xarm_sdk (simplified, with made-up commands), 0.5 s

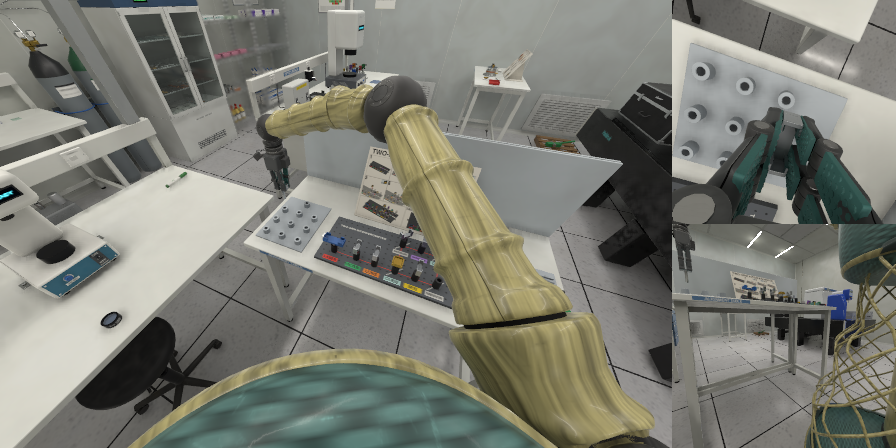R 915 123 1019, 0 0 -100, 88 -47 1, 16. Base. Camera 132 -10 1557, 70 -8 -71, -12 -99 0
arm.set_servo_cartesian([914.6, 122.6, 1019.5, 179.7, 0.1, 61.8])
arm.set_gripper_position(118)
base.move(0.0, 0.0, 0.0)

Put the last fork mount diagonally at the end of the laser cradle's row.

arm.set_servo_cartesian([841.5, 38.4, 1040.9, 180.0, 0.1, 69.2])
arm.set_gripper_position(2)
